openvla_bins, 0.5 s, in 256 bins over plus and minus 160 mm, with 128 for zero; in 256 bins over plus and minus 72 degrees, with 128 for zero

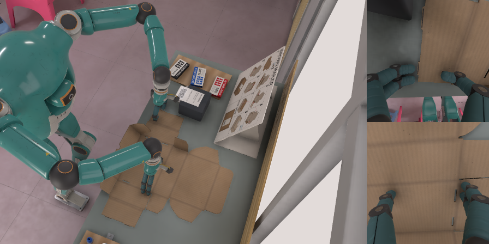R -120 216 1444, -5 54 84, -36 77 -52, 126, tips 0 -76 145, 12 74 146, -12 74 146. L -111 -40 1623, -11 63 77, -27 72 -64, 45, tips 0 32 129, 12 -30 129, -12 -30 130. Base. Camera 1358, 6 -53 -84

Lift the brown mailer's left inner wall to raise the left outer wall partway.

128 128 128 128 128 128 237 128 128 128 128 128 128 128 128 128 124 135 122 128 128 128 94 128 128 128 128 128 129 128 128 128 128 128 128
